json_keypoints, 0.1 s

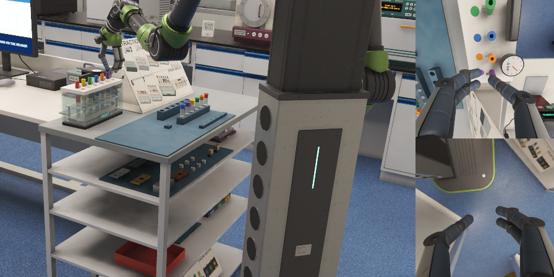R 151 -223 713, 0 0 -100, 100 0 0, 39, tips 0 -29 145, 12 28 147, -12 28 147. L 683 390 1040, 1 0 -100, 78 63 0, 12, tips 0 15 145, 12 -14 147, -12 -14 146. Base. Camera -1176 649 1435, 89 -32 -33, -31 -95 7
{"right": {"points": [150.9, -222.7, 832.9, 121.1, -223.0, 712.9, 180.6, -223.0, 712.9], "thumb": [0.0, -28.9, 145.2], "index": [11.5, 27.6, 146.7], "middle": [-11.5, 27.6, 146.7]}, "left": {"points": [682.5, 390.1, 1159.7, 695.7, 399.9, 1039.8, 670.9, 379.9, 1039.7], "thumb": [0.0, 14.6, 145.1], "index": [11.5, -14.4, 146.6], "middle": [-11.5, -14.4, 146.5]}, "base": [0.0, 0.0, 0.000]}

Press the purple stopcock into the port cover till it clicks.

{"right": {"points": [151.6, -222.5, 832.8, 121.7, -222.9, 712.9, 181.3, -222.8, 712.8], "thumb": [0.0, -28.7, 145.5]}, "left": {"points": [685.0, 387.7, 1156.8, 695.9, 400.0, 1036.8, 674.4, 375.4, 1036.8], "thumb": [0.0, 15.4, 145.5], "index": [11.5, -13.9, 146.4], "middle": [-11.5, -14.0, 146.3]}, "base": [-0.1, -0.1, 0.000]}
